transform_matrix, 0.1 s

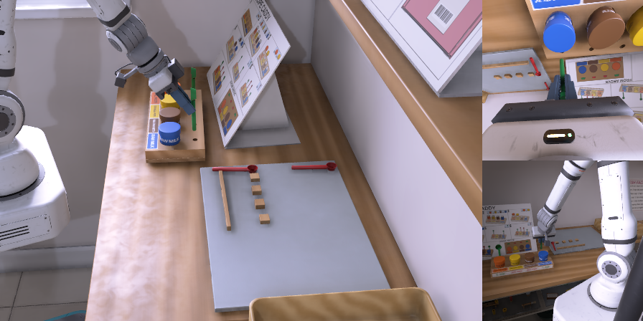R 488 41 945, 53 -21 -82, 34 94 -1, 8. Camera 65 -1147 1626, 35 76 -55, 91 -42 1
matrix: -0.775 0.342 0.532 0.488 0.274 0.940 -0.205 0.041 -0.570 -0.013 -0.822 0.945; gripper: 0.008

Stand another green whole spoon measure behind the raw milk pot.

matrix: -0.776 0.343 0.530 0.488 0.277 0.939 -0.202 0.041 -0.567 -0.010 -0.824 0.938; gripper: 0.000
